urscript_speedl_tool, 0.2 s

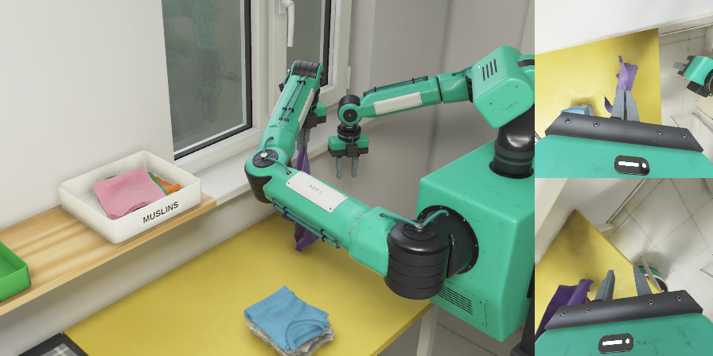R 235 966 1739, 0 100 0, 98 0 21, 34. L 92 810 1612, -3 100 4, 91 1 42, 2. Base. Camera 1907, 0 49 87, 100 0 0

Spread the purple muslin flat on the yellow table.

speedl(in_tool([0.000, 0.000, 0.000, 0.00, 0.00, 0.00]), a=5) # right
rq_move(175) # right
speedl(in_tool([0.034, 0.040, -0.078, 0.00, -0.11, 0.02]), a=5) # left
rq_move(246) # left
set_base([0.000, 0.000, 0.00])
